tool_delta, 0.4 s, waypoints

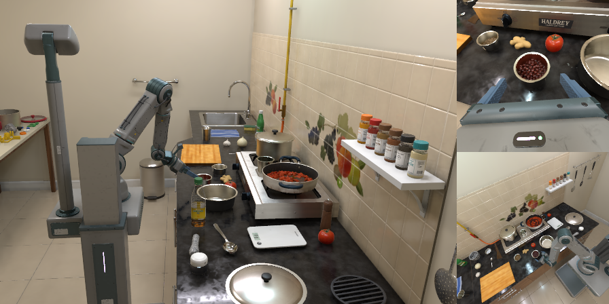R -173 759 1940, 72 61 34, 42 0 -91, 110. Base. Camera 861, 1 31 95, 100 -3 0

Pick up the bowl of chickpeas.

R483497605515500488501 B500500500
